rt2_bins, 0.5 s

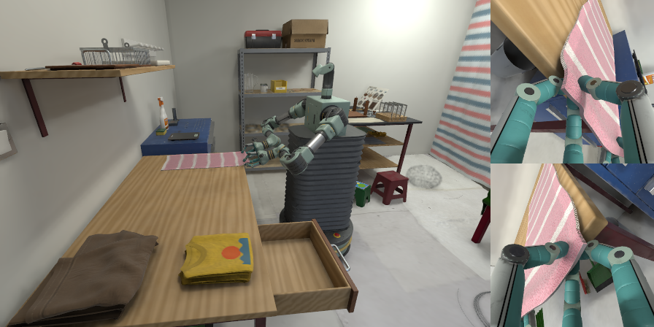R 541 -88 780, 94 10 -31, -31 -3 -95, 0, tips 0 -12 142, 5 3 140, -5 3 140. L 541 91 788, 95 -9 -31, 31 -4 95, 1, tips 0 16 144, 5 -1 142, -4 0 140. Base. Camera 666 1478 1379, -8 -92 -39, -100 9 -1

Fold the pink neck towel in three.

0 129 128 132 128 128 128 255 128 121 133 136 132 135 121 132 135 128 128 128 128 128 128 236 128 128 128 128 128 128 128 128 128 128 128 128
